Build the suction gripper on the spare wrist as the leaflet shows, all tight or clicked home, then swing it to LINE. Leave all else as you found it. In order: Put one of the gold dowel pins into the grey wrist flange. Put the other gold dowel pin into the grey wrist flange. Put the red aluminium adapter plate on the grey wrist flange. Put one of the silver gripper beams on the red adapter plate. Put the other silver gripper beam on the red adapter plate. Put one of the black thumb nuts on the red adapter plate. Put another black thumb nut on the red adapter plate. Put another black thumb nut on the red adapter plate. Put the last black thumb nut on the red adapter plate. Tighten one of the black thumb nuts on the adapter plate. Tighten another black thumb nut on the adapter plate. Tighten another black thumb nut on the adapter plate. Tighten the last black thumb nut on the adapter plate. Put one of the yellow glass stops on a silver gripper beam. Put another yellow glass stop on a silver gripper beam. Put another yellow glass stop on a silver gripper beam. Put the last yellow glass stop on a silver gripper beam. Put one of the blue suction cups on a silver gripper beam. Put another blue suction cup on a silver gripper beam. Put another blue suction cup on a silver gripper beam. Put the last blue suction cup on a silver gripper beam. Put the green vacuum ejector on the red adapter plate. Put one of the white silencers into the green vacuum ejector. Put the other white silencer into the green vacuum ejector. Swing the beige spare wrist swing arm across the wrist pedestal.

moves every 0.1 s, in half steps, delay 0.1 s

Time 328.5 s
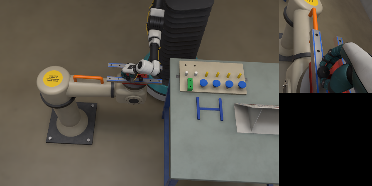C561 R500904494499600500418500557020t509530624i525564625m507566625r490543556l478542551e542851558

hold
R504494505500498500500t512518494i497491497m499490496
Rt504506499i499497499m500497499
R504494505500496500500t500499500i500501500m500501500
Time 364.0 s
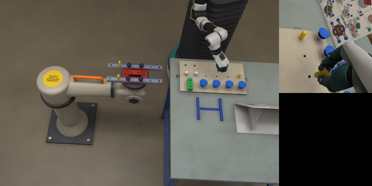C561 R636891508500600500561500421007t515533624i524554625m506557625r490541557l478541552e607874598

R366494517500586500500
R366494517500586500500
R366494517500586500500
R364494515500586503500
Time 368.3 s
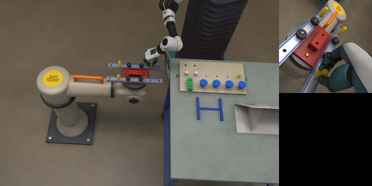C561 R536900518504600504400504495007t515533624i524554625m506557625r490543556l478542551e564854599

R503506503t502512497i499496499
Rt502513496i499495499m499493497
Rt502515495i499494498m499492496
hold
R503502503
R503494503
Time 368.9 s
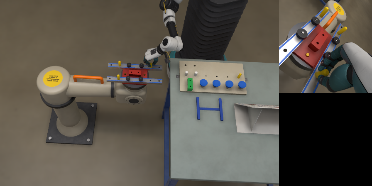C561 R536900518503600503400504495006t515534624i524553625m506557624r490543556l478542551e564854599

R501492502
R501492502
hold
hold
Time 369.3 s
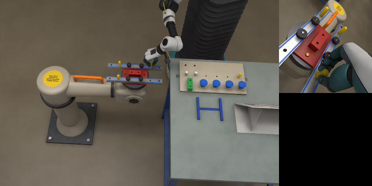C561 R536899518504600504400504495007t515533624i524554625m506557625r490543556l478542551e564853599

R501494502t501507498i499497499m500496498
R501496502t499500500i500499500m500499500
Rt500498500i500502500m500502500
R501494502t500496500i500504500m500504500
R503476503t500493500i502513501m500508500r500499502l500499501
R507456502500498500500i500513500m500508500r500497503l500499503
R528454499500484500500t500498500i499508500m500505501r500498506l500499503
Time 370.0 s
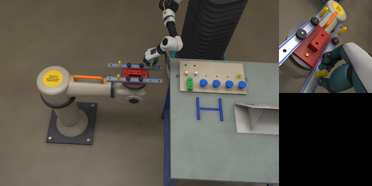C561 R536897518504600504400504495020t515527624i525562626m506563625r490542557l478541552e562852599

R554464495500466500500r500499504l501498506
R585480494500444500500r500500503l501500503
R608490490500428500500m500501500r500500502l500500503
R627498490499416498500r500500502l500500502
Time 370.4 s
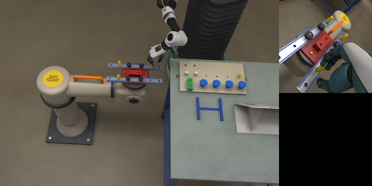C561 R548891517502600504405503468025t515527624i524567626m506566626r490540562l478540557e561853604

R634500489499412498500t500499500r500500502l501499503
R637502489499410498500r500500502l501499502
R637504486499410498500i500501500r500500502
R637502486496410498500
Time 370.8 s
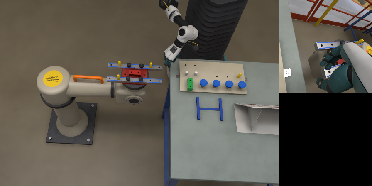C561 R574892515499600505441503420026t515526624i524567626m506567626r490540565l479539559e569862609

R637502486497410497500t500499500m500501500
R635502488499410498500
R637502486499408498500
R638502485497408497500
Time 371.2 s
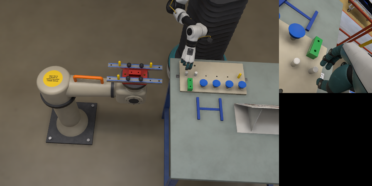C561 R601892512497600503498503400028t515525624i524568626m506568626r490540566l479539560e583870608

R637502486499410496500i500501500m500501500
R638504488500410497500
R635504488500410497500t500499500
R638502488500408497500
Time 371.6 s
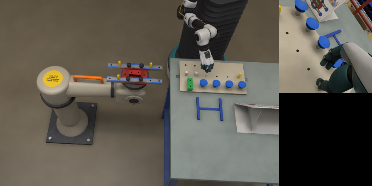C561 R627894509497600501557502418029t515525624i524569626m506569626r490540566l479539560e602873599

R635500488500408497500i500501500m500501500
R637500486500408497500t500499500
R635500488500410497500
R628500489500414497500
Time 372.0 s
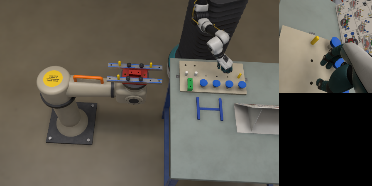C561 R654894506499600500595501467031t515524624i524570626m506570626r490540566l479539560e624867585

R620500491500418497500
R594498495500436497500
R560498498499460498500
R527498500500482500500
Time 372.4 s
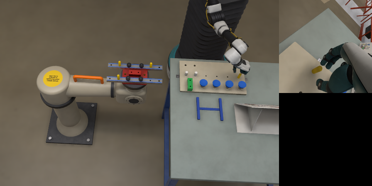C561 R676895504500600500599500517031t515524624i524570626m506570626r490540566l479539560e639854573

R508496503500494500500
hold
hold
hold
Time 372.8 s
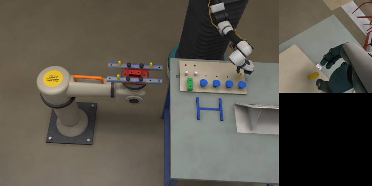C561 R678895504500600500598500522031t515524624i524570626m506570626r490540566l479539560e640853573

hold
hold
R503498503
hold
hold
R500498503
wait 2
R501508502
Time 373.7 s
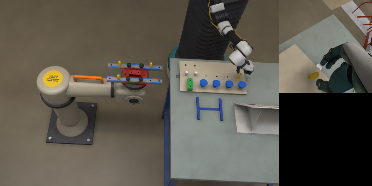C561 R678895504500600500598500522031t515524624i524570626m506570626r490540566l479539560e640853573

R500520503
R500528503
R501528504
R503528503
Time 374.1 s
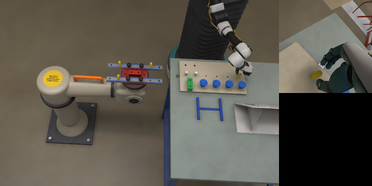C561 R678901504500600501598500522031t515524624i524570626m506570626r490540566l479539560e639853573

R503528503t500505500i500494500m500494500
R501518502
R501510502497500500500t500505500i500494500m500494500
Rt500504500i500494500m500494500
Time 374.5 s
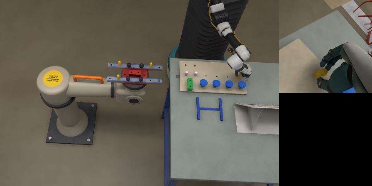C561 R678905504500600500598500522021t515528624i524564626m506564626r490540566l479539560e639853573

Rt500504500i500494500m500494500
Rt500504500i500494500m500494500
Rt500504500i500493500m500494500
Rt500505500i500493500m500494500
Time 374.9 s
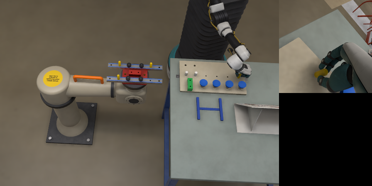C561 R678906504500600500598500522011t515532625i524558626m506558626r490540566l479539560e639853573

Rt500502499i499497499m500498499
R500498503t501508497i499497498m500497497r500500499l500500499
Rt501514495i498495497m500495496r500500497l500500497
Rt502516495i498494497m500494497l501500497
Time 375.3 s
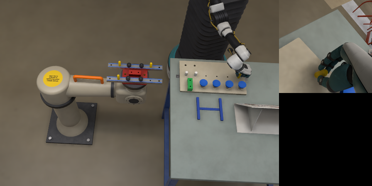C561 R678906504500600500598500522008t515533624i524556626m506557625r490540565l479539559e639853573

R500480503i498492497m500493497r500500497
R500452503t501514496r500500497l501501497
R484434500500508500500
R459434499500520500500r500500497
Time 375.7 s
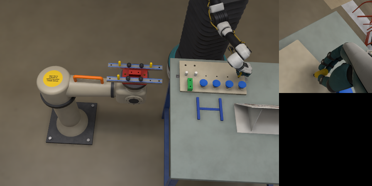C561 R677899504501600499598500520008t515534624i524556626m506557625r490540561l479540555e639854574

R426450498501534502500r500501497l500500498
R403466495500546500500
R384480492500554500500r500501498l500500498
R376490492502560499500
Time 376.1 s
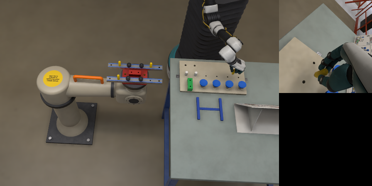C561 R659891503500600499600500491007t515534624i524556626m506557625r490541558l479540553e624862578

R374494493502560499500
R373496492500562500500r500501499l500501499
R373494492500562500500
R373494492500562500500
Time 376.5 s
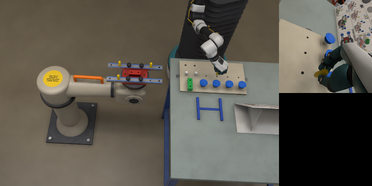C561 R633891501500600500587500450007t515534624i524556626m506557625r490542557l478541552e601866586

R373494492500560500500r499501499l500501499
R373494492500560500500
R373494492500562500500
R373494492500562500500
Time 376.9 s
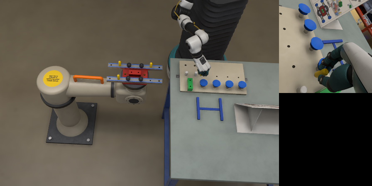C561 R607890498501600500559499419007t515534624i524556626m506557625r490542556l478542551e579861593

R371496493501562502500
R370496491500562503500
R373494492498562501500
R375494490498560501500
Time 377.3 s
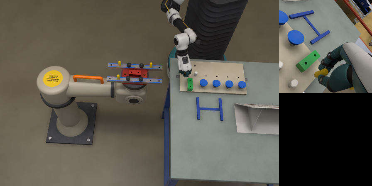C561 R581890496501600500520500402007t515534624i524556626m506557625r490542556l478542551e564853599

R373494492500562500500
R372494490500562500500
R376496492500560500500
R383498491501558502500
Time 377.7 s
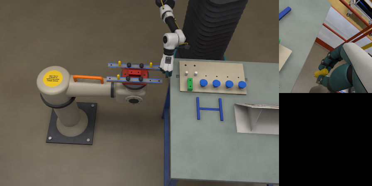C561 R555890494501600500478500402007t515534624i524556626m506557625r490542556l478542551e557846599

R393502493500552503500
R407510494500546503500
R432516495500534503500
R470518499500518500500t503514496r500501500
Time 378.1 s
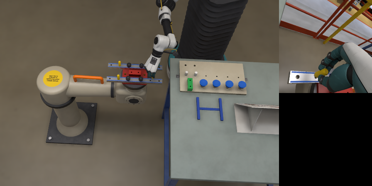C561 R536892492500600500449500414007t515534624i524556626m506557625r490542556l478542551e560846595

R496514501
hold
hold
hold
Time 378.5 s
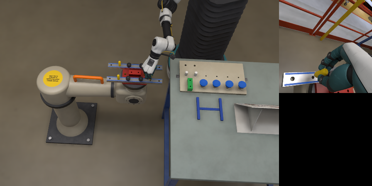C561 R535894492500600500446500416007t516534624i524556626m506557625r490543556l478542551e561847594

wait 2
R503502503503500500500
R504508505504500499500
R504514505504500499500
R504514505
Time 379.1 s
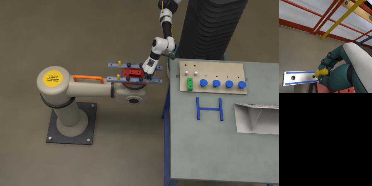C561 R535896493501600502447502416007t516534624i524556626m506557625r490543556l478542551e562848593

R503508503
hold
hold
hold
hold
